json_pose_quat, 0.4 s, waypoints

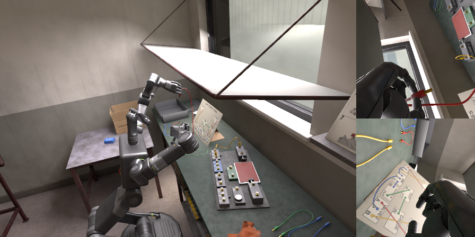R 498 172 193, 87 11 -47, -13 99 0, 14, tips 17 27 106, 17 67 108, 6 44 74, -10 40 66, -22 39 59. L 460 161 519, 78 28 -56, -34 94 0, 1, tips 18 -35 106, 20 -56 108, 7 -45 62, -10 -43 55, -22 -42 50. Base. Camera 98 -1286 1025, 19 89 -42, 96 -27 -13
{"right": {"position": [0.498, 0.172, 0.193], "rotation": [0.513, -0.055, 0.856, 0.033], "gripper": 0.014, "thumb": [0.017, 0.027, 0.106], "index": [0.017, 0.067, 0.108], "middle": [0.006, 0.044, 0.074], "ring": [-0.010, 0.040, 0.066], "little": [-0.022, 0.039, 0.059]}, "left": {"position": [0.460, 0.161, 0.519], "rotation": [0.461, -0.153, 0.870, 0.081], "gripper": 0.001, "thumb": [0.018, -0.035, 0.106], "index": [0.020, -0.056, 0.108], "middle": [0.007, -0.045, 0.062], "ring": [-0.010, -0.043, 0.055], "little": [-0.022, -0.042, 0.050]}, "base": [0.000, 0.000, 0.000]}

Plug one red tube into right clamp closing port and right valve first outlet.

{"right": {"position": [0.498, 0.171, 0.192], "middle": [0.006, 0.044, 0.075], "ring": [-0.010, 0.041, 0.066], "little": [-0.021, 0.040, 0.059]}, "left": {"thumb": [0.019, -0.043, 0.102], "index": [0.021, -0.047, 0.102], "ring": [-0.010, -0.044, 0.055], "little": [-0.021, -0.041, 0.051]}}
